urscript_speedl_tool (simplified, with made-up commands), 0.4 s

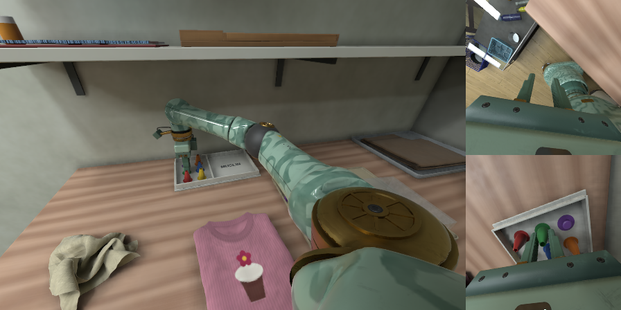R -171 394 563, 0 100 -1, -16 1 99, 21. L -330 291 -130, 0 100 0, 77 0 64, 34. Base. Head -60 31. Camera 425, 0 52 86, 100 0 0

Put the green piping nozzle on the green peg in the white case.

right: speedl(in_tool([-0.001, -0.001, 0.008, 0.00, 0.00, 0.00]), a=5)
right: rq_move(225)
left: speedl(in_tool([0.000, 0.000, 0.000, 0.00, 0.00, 0.00]), a=5)
left: rq_move(176)
set_base([0.000, 0.000, 0.000])
set_head([0.00, 0.00])
